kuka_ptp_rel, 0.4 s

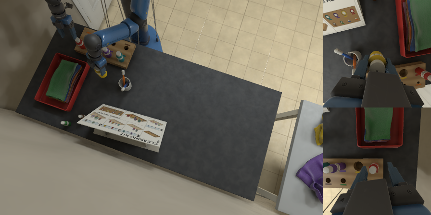R joints 0 -23 144 2 -100 -6, 344 -207 177, 36 4 -93, 12 -99 0, 60. L joints -23 12 113 0 -110 0, 493 40 188, 24 -10 -97, -39 -92 0, 49. Torso joints 736. Base. Camera 768 485 1188, -17 -5 -98, -29 96 0

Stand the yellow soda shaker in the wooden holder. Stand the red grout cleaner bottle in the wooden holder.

R: PTP_REL {A1 8.46, A2 10.18, A3 -2.85, A4 5.07, A5 -0.60, A6 -6.14}
R: GRIP(57.2)
L: PTP_REL {A1 -0.69, A2 -0.25, A3 0.34, A4 -0.22, A5 -0.03, A6 0.59}
L: GRIP(39.0)
